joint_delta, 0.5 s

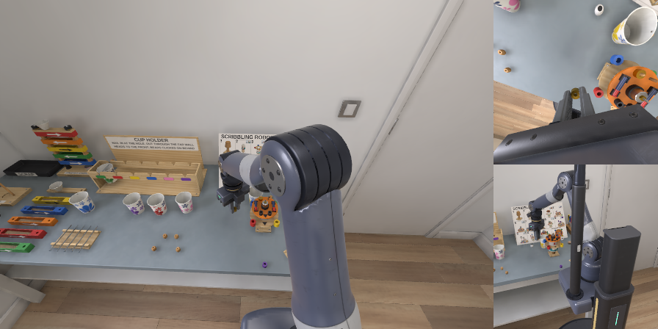R joints -29 35 86 0 59 -12, 462 224 939, 0 0 -100, 65 -76 0, 17. Torso joints 493. Base. Camera 26 158 1528, 76 3 -65, 5 -100 0

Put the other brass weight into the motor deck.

R637494442497569146483 B500500500
